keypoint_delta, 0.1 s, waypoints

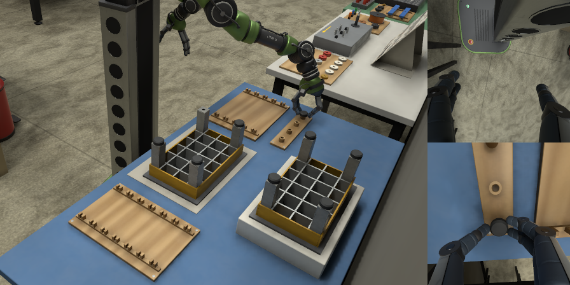R 425 785 1296, 0 100 0, -85 -1 53, 28, tips 0 -23 146, 12 21 147, -12 22 147. L -115 744 1709, -9 99 4, -89 -10 43, 126, tips 0 75 145, 12 -74 147, -12 -74 147. Base. Camera 822, 6 60 80, 100 -9 0

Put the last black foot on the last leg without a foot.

R500499500485501509514501492t500503500i500496500m500496500 L499500500 B500500500
